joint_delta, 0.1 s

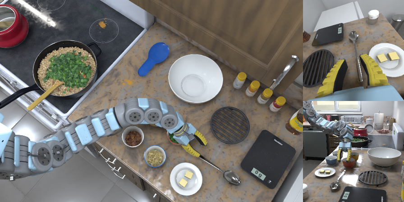R joints -46 8 -18 19 109 24 54, 535 484 92, 76 5 -65, 7 -100 -1, 39. Torso joints 535. Base. Camera 576 119 1375, -24 30 -92, 79 61 -1

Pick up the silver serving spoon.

R505502492499506511501499
